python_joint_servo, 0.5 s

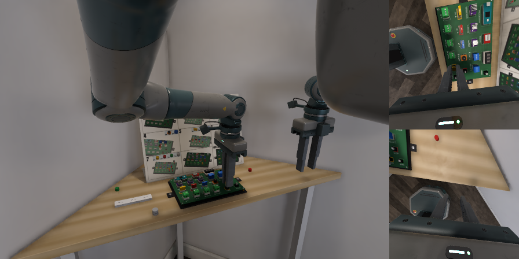R joints 35 53 -61 120 55 -90 59, 444 -287 97, 0 0 -100, 1 -100 0, 40. L joints 58 10 -92 85 -121 80 -11, 530 -41 43, 0 0 -100, 100 1 0, 13. Torso joints 865. Base. Camera -30 287 449, 89 -33 -32, -35 -94 0
right.servo_j([0.613, 0.917, -1.068, 2.098, 0.956, -1.566, 1.026])
right.gripper.move(0.040)
left.servo_j([1.020, 0.167, -1.609, 1.486, -2.109, 1.403, -0.188])
left.gripper.move(0.013)
torso.move(0.865)
base.move(0.000, 0.000, 0.000)

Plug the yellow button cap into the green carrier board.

right.servo_j([0.613, 0.917, -1.068, 2.097, 0.957, -1.566, 1.024])
left.servo_j([1.006, 0.165, -1.617, 1.471, -2.121, 1.386, -0.193])
left.gripper.move(0.000)
